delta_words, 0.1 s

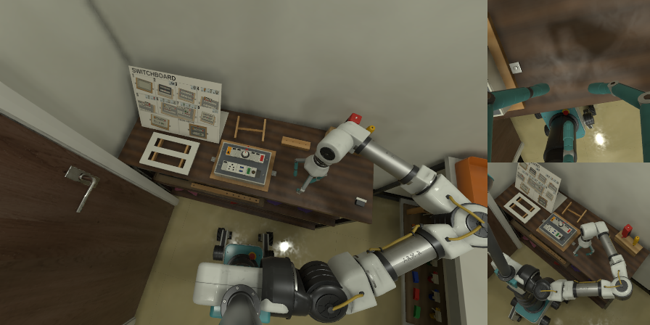R 238 848 240, -9 99 -9, 56 -2 -83, 63, tips 0 -38 200, 33 19 200, -33 19 199. Base. Camera 954, 0 93 36, 100 0 0

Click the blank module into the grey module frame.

R right 76 down 9 near 11 tipnear 1 cw 12 tipright 2 close 1t500500500i500500500m500500500 B500500500
